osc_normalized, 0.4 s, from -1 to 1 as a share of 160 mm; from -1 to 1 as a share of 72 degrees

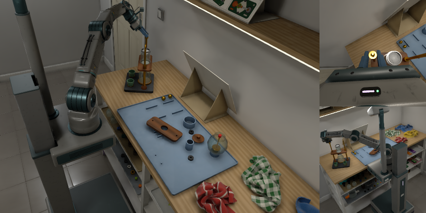R 636 441 334, 59 -32 -74, -47 -88 1, 23. Base. Camera -140 -964 1024, 43 65 -63, 86 -51 7

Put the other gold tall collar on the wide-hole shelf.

[0.000, 0.000, -0.122, 0.000, 0.000, 0.000, 0.67, 0.000, 0.000, 0.000]
